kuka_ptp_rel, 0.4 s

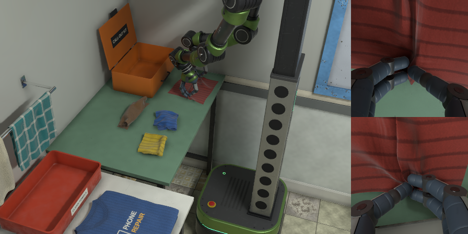R joints 10 2 73 -7 -112 -7, 389 -294 17, 4 -4 -100, 100 -5 4, 0, tips 0 -5 141, 12 6 144, -12 6 144. L joints -40 23 44 22 -99 34, 381 -87 17, 2 0 -100, -100 7 -2, 0, tips 0 7 141, 12 -9 145, -12 -9 145. Torso joints 799. Base. Camera -241 1843 1401, 27 -75 -60, -94 -35 1

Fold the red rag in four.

R: PTP_REL {A1 -1.51, A2 3.44, A3 -4.53, A4 -1.04, A5 0.36, A6 -0.97}
R: SET_thumb({thumb_x 0.0, thumb_y 1.1, thumb_z -0.6})
R: SET_middle({middle_x 0.0, middle_y -0.9, middle_z -0.4})
L: PTP_REL {A1 0.64, A2 -0.36, A3 0.24, A4 1.11, A5 0.73, A6 1.78}
